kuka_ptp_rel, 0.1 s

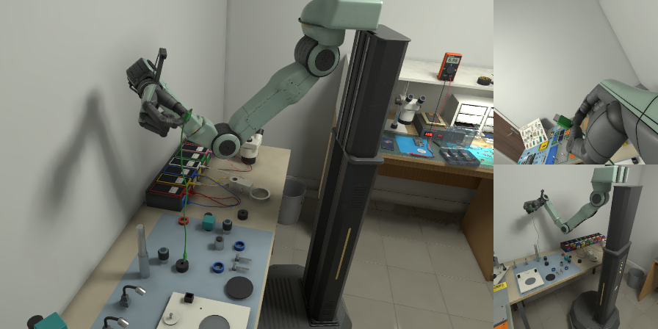R joints -13 41 100 88 -107 38, 474 340 1349, -83 47 -31, 49 87 0, 0, tips 22 45 129, 25 62 131, 8 54 77, -13 51 69. Torso joints 730. Base. Camera 406 1177 1745, -9 -85 -52, -100 7 6

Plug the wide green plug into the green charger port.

PTP_REL {A1 0.39, A2 -0.34, A3 0.76, A4 0.05, A5 0.06, A6 0.45}
